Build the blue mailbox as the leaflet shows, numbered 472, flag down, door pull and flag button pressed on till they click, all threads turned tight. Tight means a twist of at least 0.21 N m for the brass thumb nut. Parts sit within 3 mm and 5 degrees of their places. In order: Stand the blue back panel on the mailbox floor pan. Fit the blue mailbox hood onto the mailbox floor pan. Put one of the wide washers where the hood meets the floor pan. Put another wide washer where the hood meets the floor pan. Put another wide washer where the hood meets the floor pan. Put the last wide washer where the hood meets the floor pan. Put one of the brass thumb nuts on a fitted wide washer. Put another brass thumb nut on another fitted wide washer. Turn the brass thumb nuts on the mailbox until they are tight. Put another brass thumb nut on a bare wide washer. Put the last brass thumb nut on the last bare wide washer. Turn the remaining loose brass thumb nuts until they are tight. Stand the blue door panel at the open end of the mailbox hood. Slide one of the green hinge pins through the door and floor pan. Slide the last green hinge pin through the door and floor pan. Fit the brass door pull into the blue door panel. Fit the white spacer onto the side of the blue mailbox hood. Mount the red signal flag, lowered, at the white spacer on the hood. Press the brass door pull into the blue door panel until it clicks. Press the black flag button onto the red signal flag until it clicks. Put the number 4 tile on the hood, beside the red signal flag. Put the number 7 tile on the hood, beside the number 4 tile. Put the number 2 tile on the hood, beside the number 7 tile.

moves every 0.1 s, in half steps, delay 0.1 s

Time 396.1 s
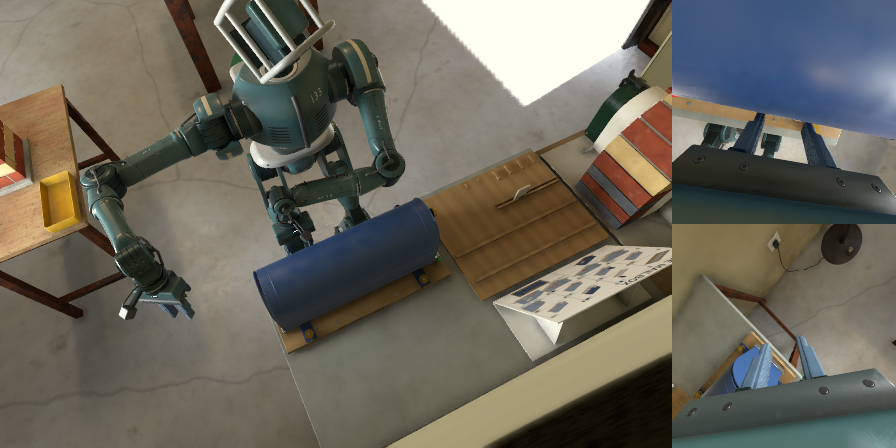C560 R388742324512596473402516512036e339705398 L455782383512597478409501458051e518735422

L536452560485500495500e545446499
L543450558484500492500e543426498
L540452548487500493500e538420501
L530460541491500495500e523428502
L521470531493500495500e510444501
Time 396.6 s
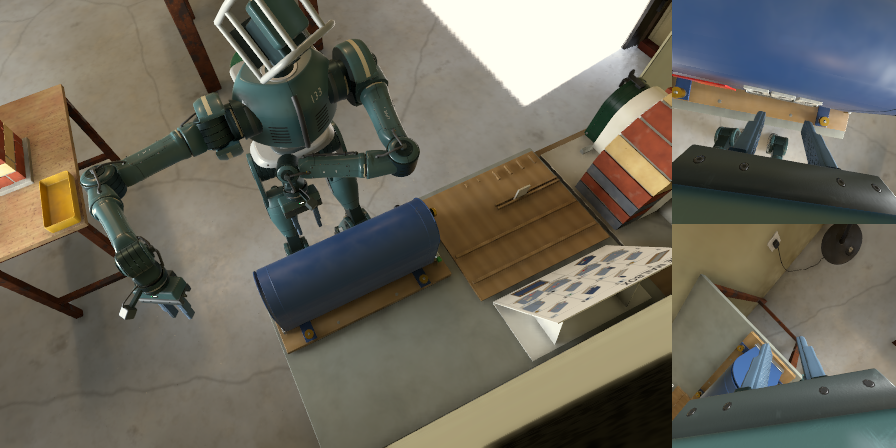C560 R388742324512596473402516512036e339705398 L463768397517592465409501458051e529718423

L512482521e506460502
L504490512e504474501
hold
hold
hold
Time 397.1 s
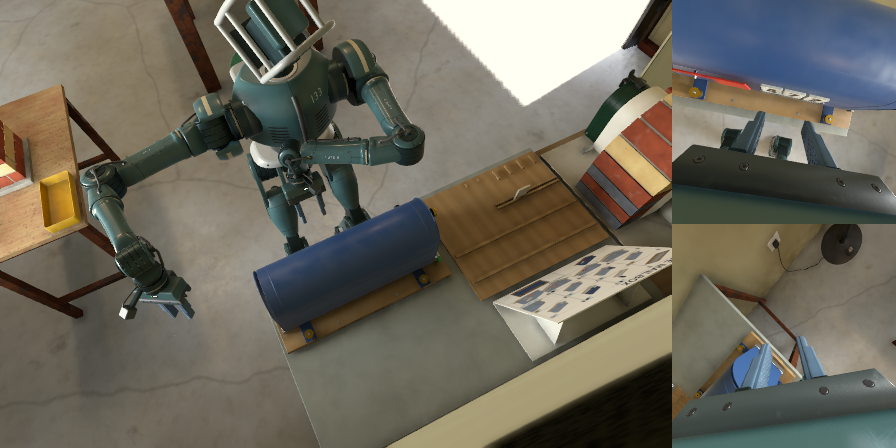C560 R388742324512596473402516513036e339705398 L465765402518591463409501458051e530712423

hold
R517516512512504496464
R534532525526510492500
R542538532533512491500
R542536532533512491500
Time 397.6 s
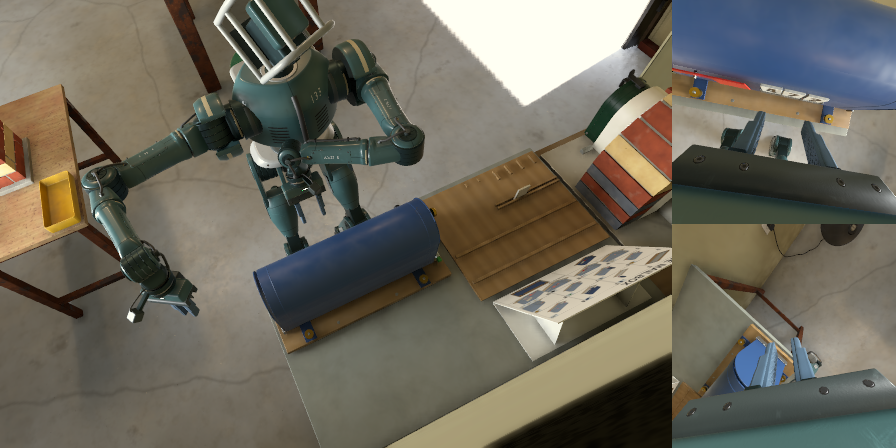C560 R393746328515598484403518519016e340704396 L465765401518591463409501458051e530712423

R542538532533512491500
R542538530532512492500
R542538530532512494500
R542538530534512495500
R543538528534512495500
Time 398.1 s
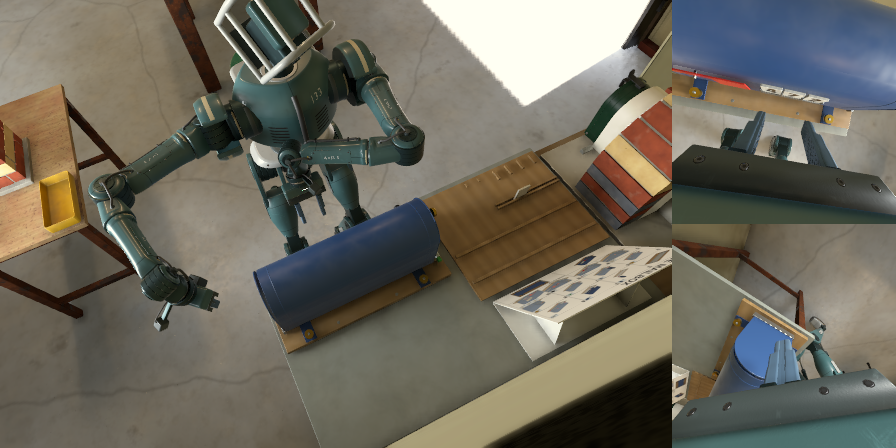C560 R405757337522597515408515536000e348704388 L465765401518591463409501458051e530712423

R544538526533512497500e536500470
R546540525533512497500
R547538523530510498500 L502500501
R542530519526508499500
R537522515522508499500
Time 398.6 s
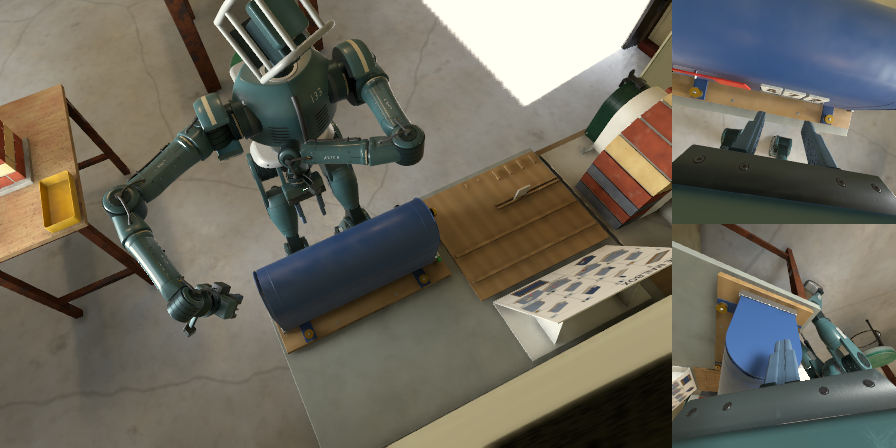C560 R416767343526588539412505548000e358706381 L465765401518591463409501458051e530712423

R528512510515506501500
R517506506508502501500
R509500503
R503500503
hold
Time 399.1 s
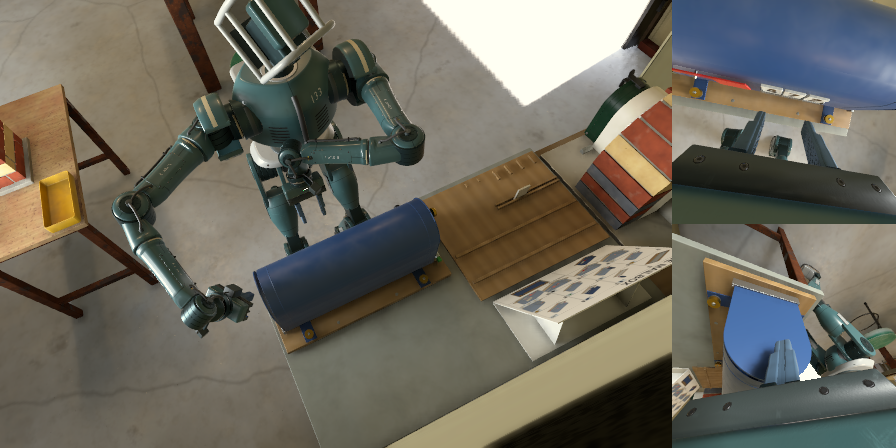C560 R421768345527585545414501550000e362707379 L465765401518591463409501458051e530712423

hold
hold
R511500506502500501500
R523500513
R523500513
R514500507
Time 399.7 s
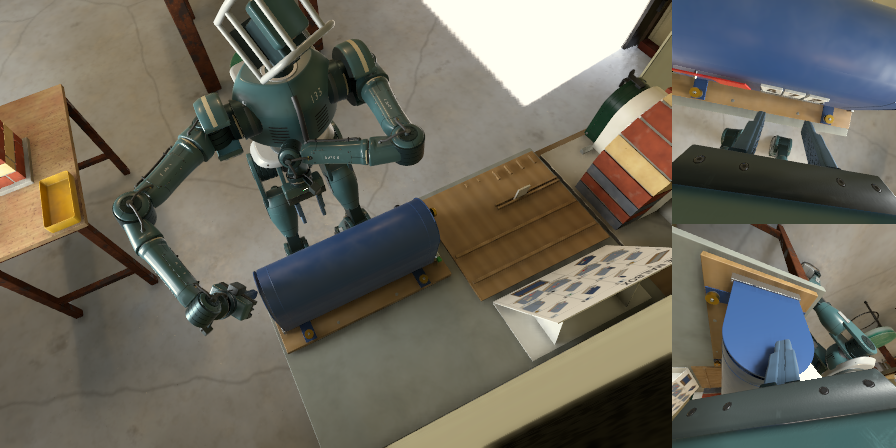C560 R424768347526585545414500550000e363707378 L465765401518591463409501458051e530712423

R509500503
R509500503
R509500503
R508500503
hold
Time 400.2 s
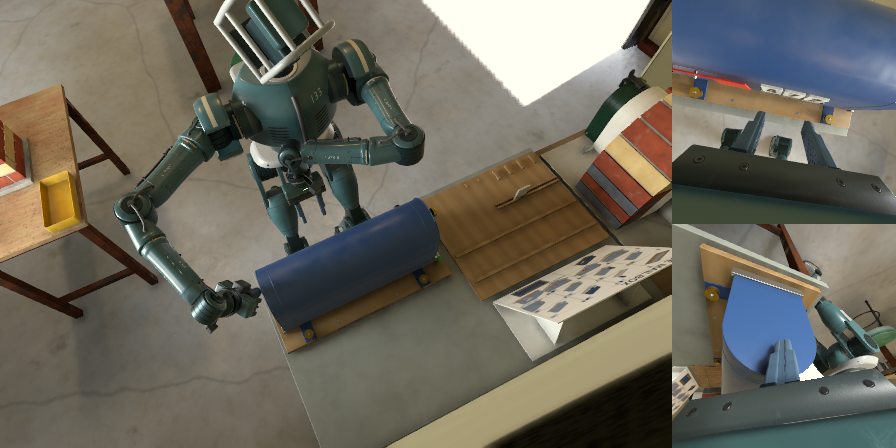C560 R426768347526585545414500550000e364707378 L465765401518591463409501458051e530712423

hold
R498500499
R491496497
R478486490
R467474484
R462466482
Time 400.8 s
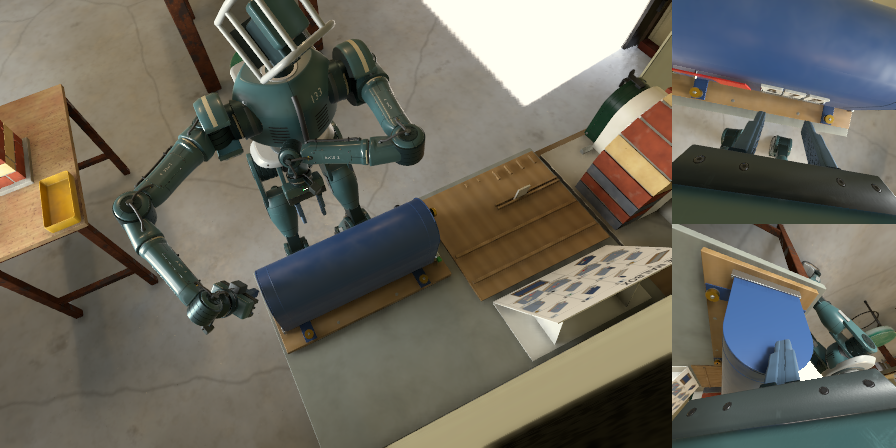C560 R422765346527585545414500550000e362707379 L465765401518591463409501458051e530712423

R463466485
R476478489
R491492497
hold
hold
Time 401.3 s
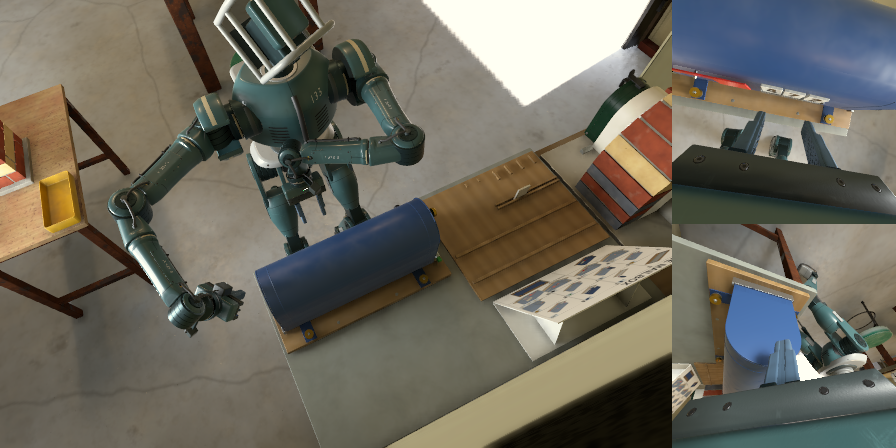C560 R417761343527585545414500550000e360706380 L465765401518591463409501458051e530712423

hold
hold
R502500501
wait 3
R482478491500500500540
R462456482
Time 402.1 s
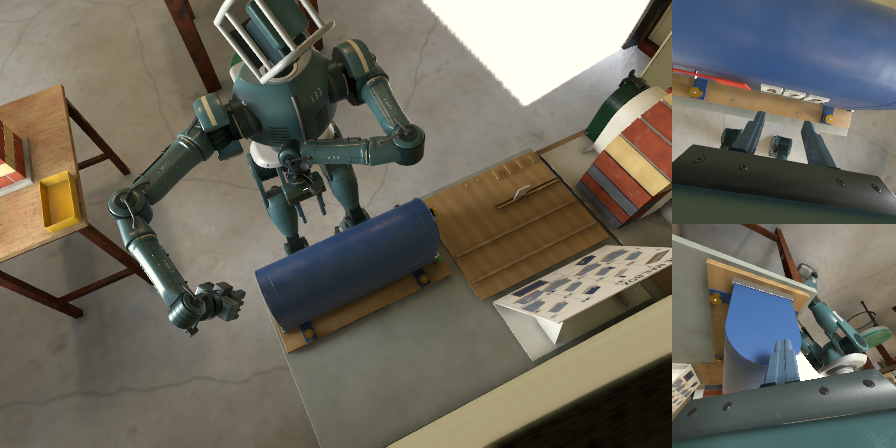C560 R416759343526585546414500550000e360705380 L465765401518591463409501458051e530712423

R451446476
R454452479
R471470487e499484504
hold
hold
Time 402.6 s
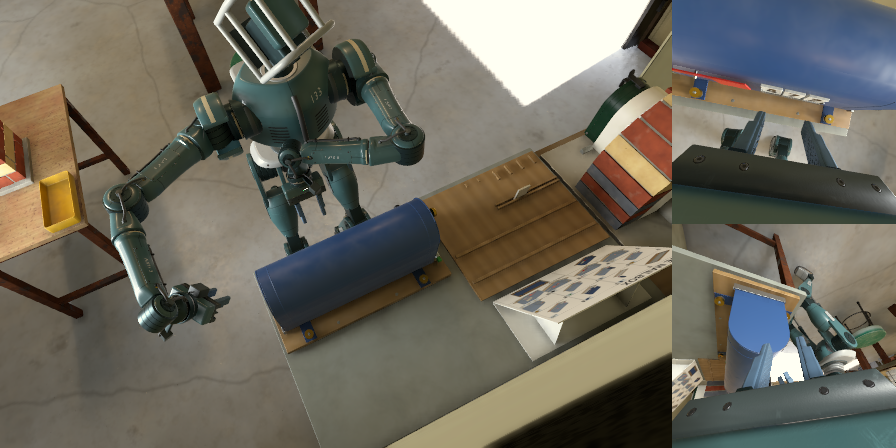C560 R407749339527585545414500550040e359702381 L465765401518591463409501458051e530712423

hold
R500500500 L500500500507542481460
L500500500515584465460
L500500500519602458460
L500500500519604458461
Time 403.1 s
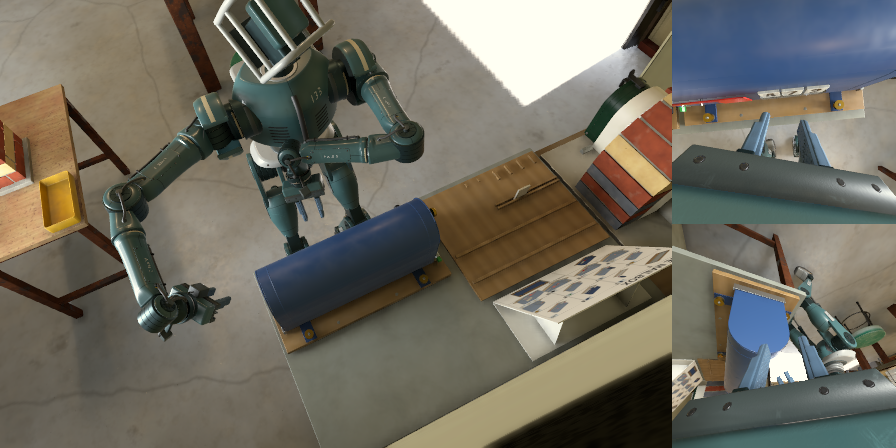C560 R407750339527585545414500550040e359702381 L465765401519591463403522505031e529707423

L500500500520606456500
L499500502520606456500
L500500500519604458500
L500502500519604458500
L500500500519604458500
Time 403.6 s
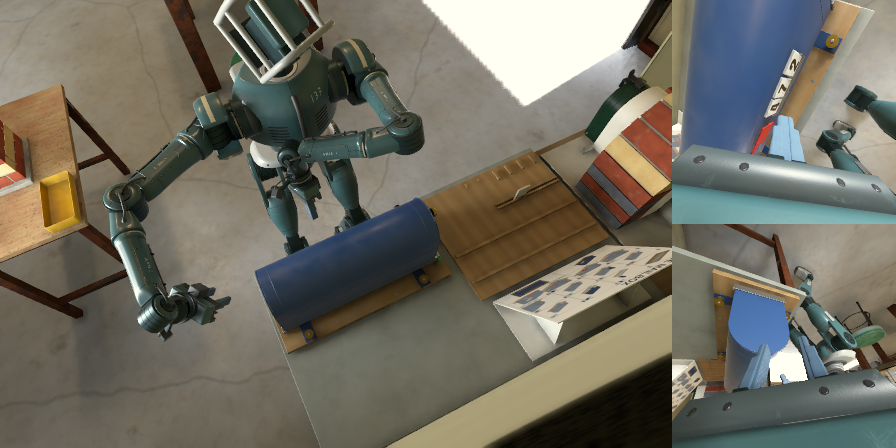C560 R407750339527585545414500550040e359702381 L465765401518591463462541583000e528700424

L500500500520606456500e494468504
L499500502520606456500
L500500500519604458500
L500500500519604458500
L502500501519604458500
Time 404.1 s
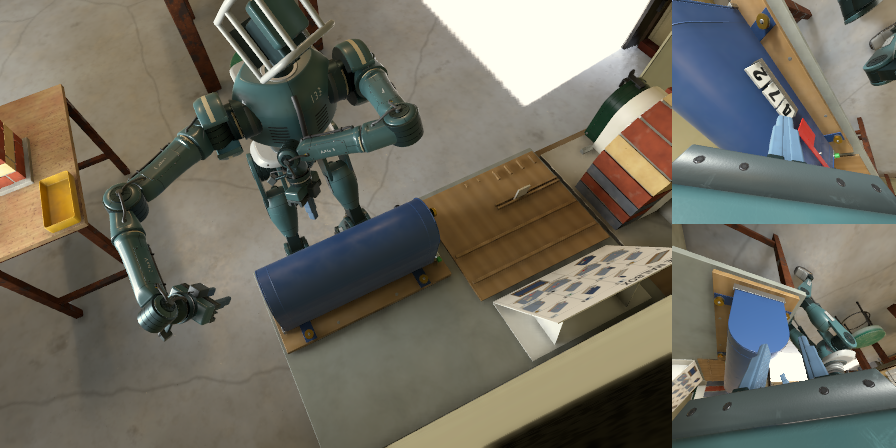C560 R407750339527585545414500550040e359702381 L465765401519591463550524583000e527695424

L500500500519606458500
L504504499519598460500
L529518497511562474500
L554536496503524491500
L571554504
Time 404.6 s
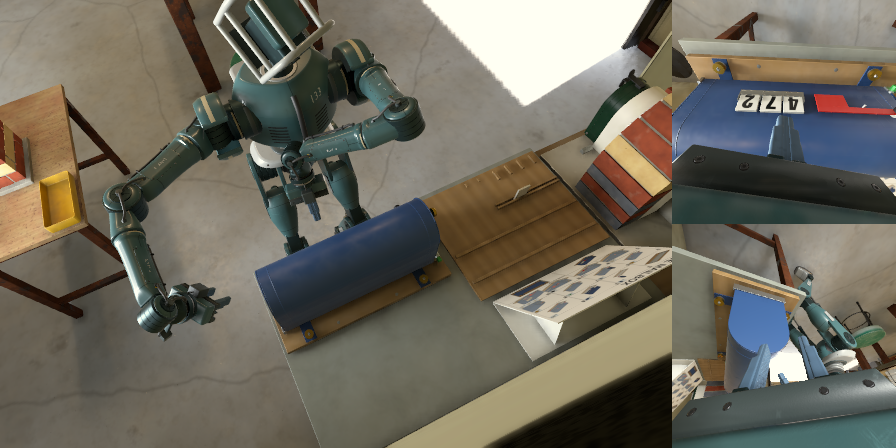C560 R407750339527585545414500550040e359702381 L471768401519591463596491526000e530692426

L575566516e559524519
L575568527
L575564533
L576560538497500501500
L579556539496502501500
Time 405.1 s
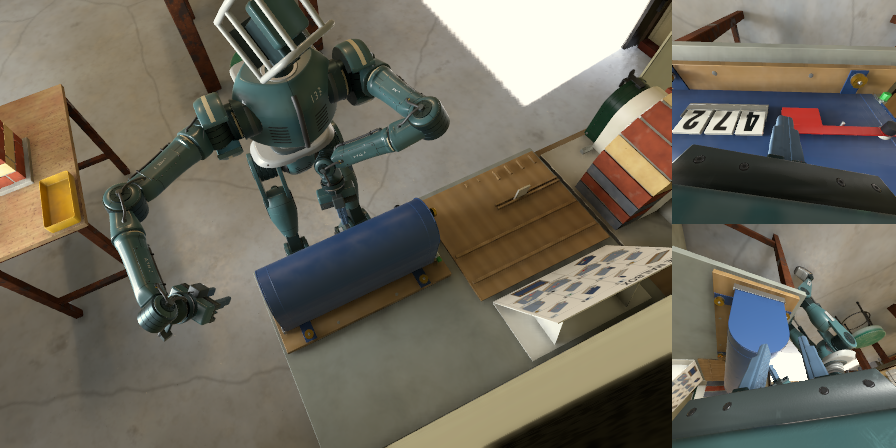C560 R407750339527585545414500550040e359702381 L491786408518590462596491525000e546700433

L581554542494502500500
L581550542490502499500e573544558
L580546544485504499500e592572588
Re500502500 L581542542481506500500e599586622
L581538540475508499500e592584654
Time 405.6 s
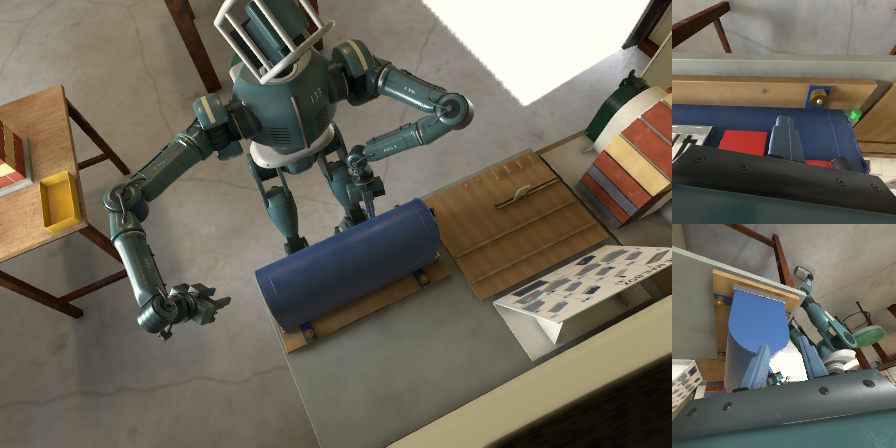C560 R407750339527585545414500550040e359702381 L513799420517586452597493522000e568715454

L579534535468508499500e575572677
L572526530467508499500e549554679
L567520522465510498500e525532666
L557514514463510497500e510518639
L549512511465510498500e497512609
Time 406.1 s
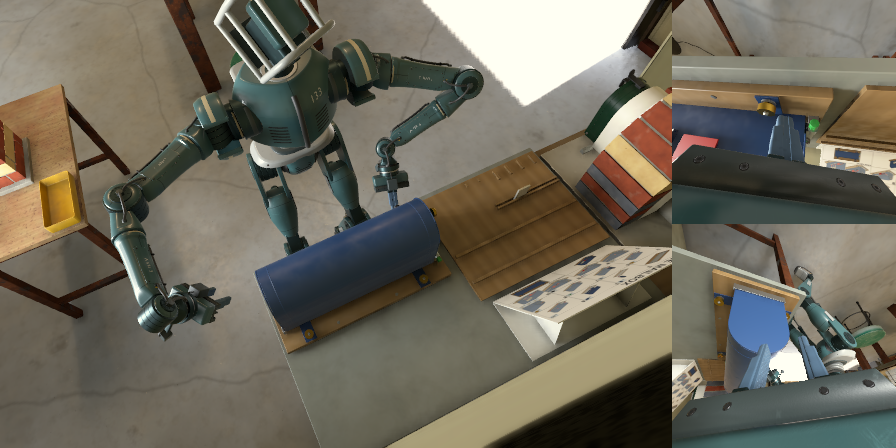C560 R407750339527585545414500550040e359702381 L531806428513568428599497515000e579727497

L538508505471508498500e494508576
L529504502477508498500e491506548
L518502498484506498500e495504526
L510500497490502499500e496506516
L505500498e497506509
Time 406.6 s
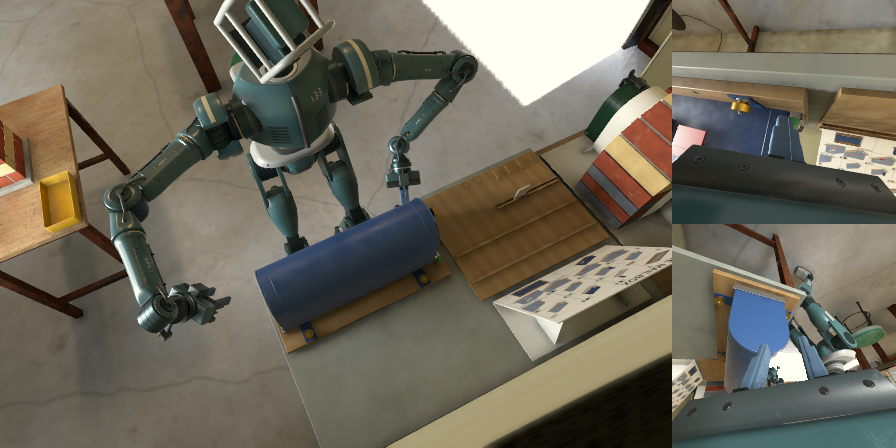C560 R407749339527585545414500550040e359702381 L537808429509554416600498509000e577728509

L503500499498500499500e499502508
hold
L500500500
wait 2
L503510491499500502500
L508518484
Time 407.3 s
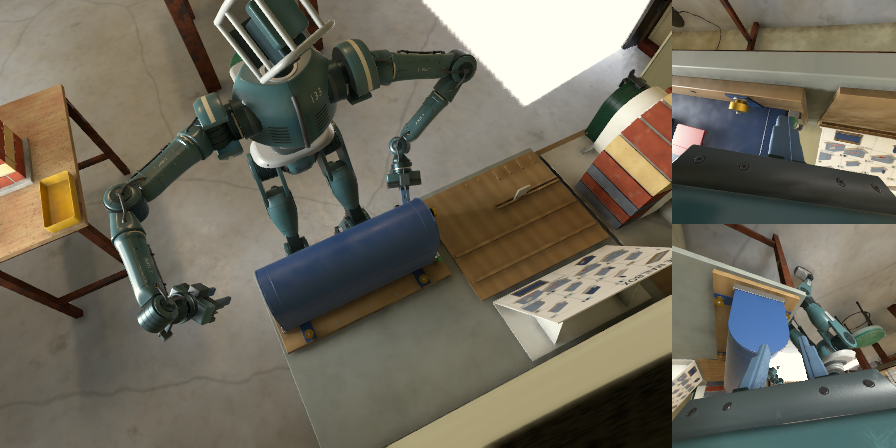C560 R407750339527585545414500550040e359702381 L538808429509553416600497510000e577730510

L508516484
L507506487
L506502489
L505500491
hold
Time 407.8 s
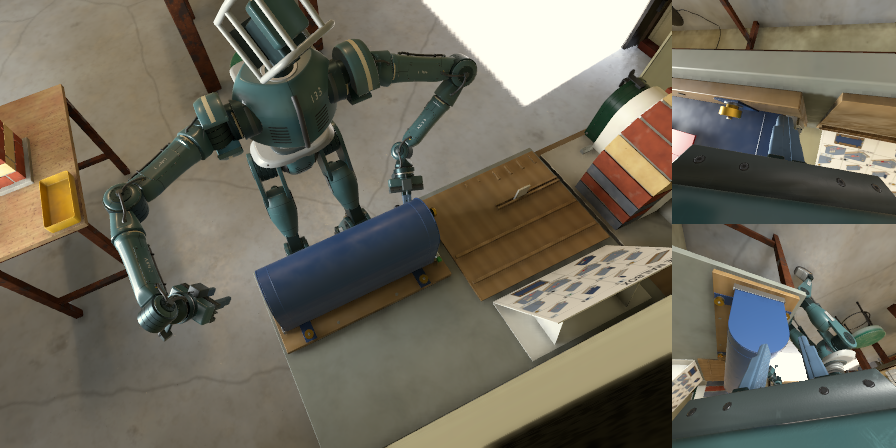C560 R407749339527585545414500550040e359702381 L540811426509553416600498509000e577731507

hold
hold
L497498509500500500530
L490492522
L487476531
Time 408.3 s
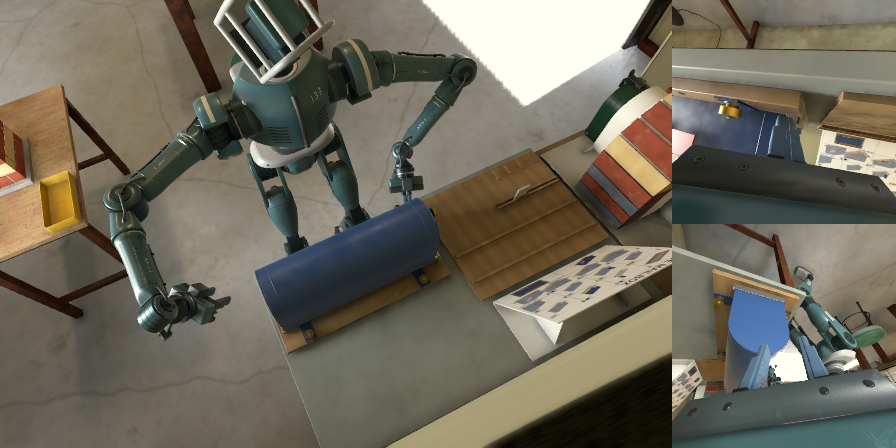C560 R407750339527585545414500550040e359702381 L539810427509553416600498509008e577730509

L483460534
L483452534
L485454531
L491470518
hold
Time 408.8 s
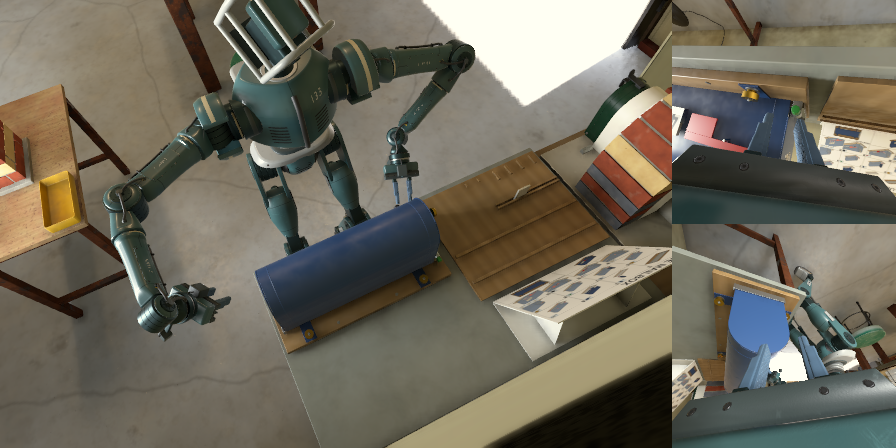C560 R407750339527585545414500550040e359702381 L535801434509553416600498509030e576725518

hold
hold
hold
hold
hold
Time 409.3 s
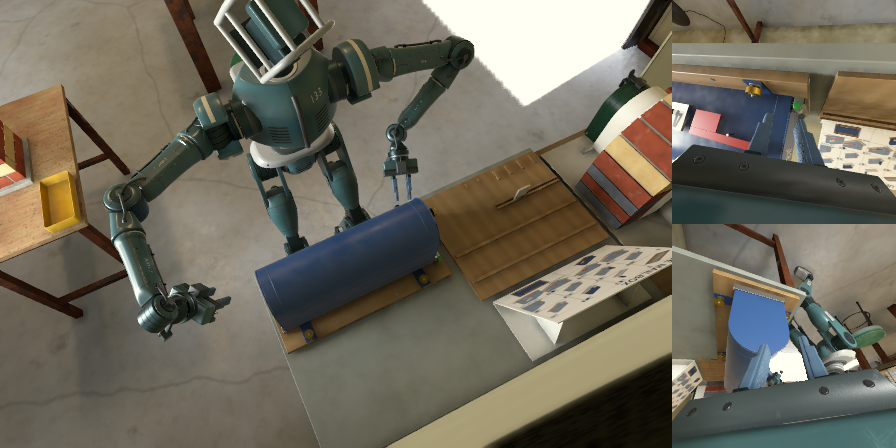C560 R407750339527585545414500550040e359702381 L535799435509553416600498509030e575724519

hold
hold
hold
hold
hold
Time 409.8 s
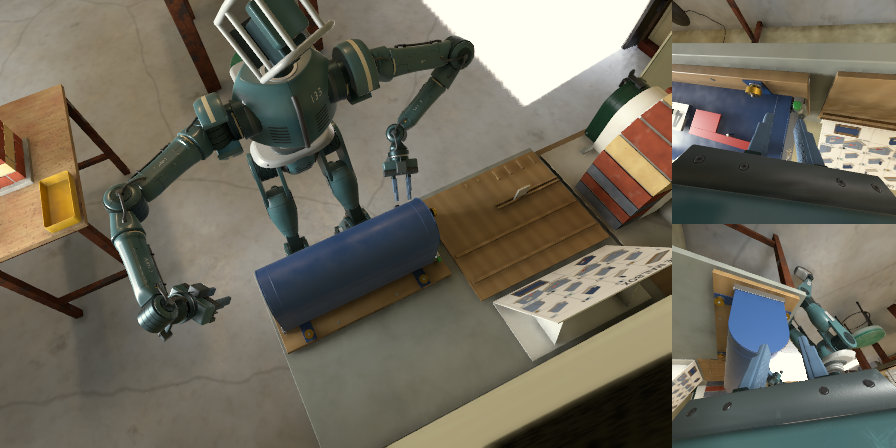C560 R407750339527585545414500550040e359702381 L535799435509553416600498509030e575724519

done
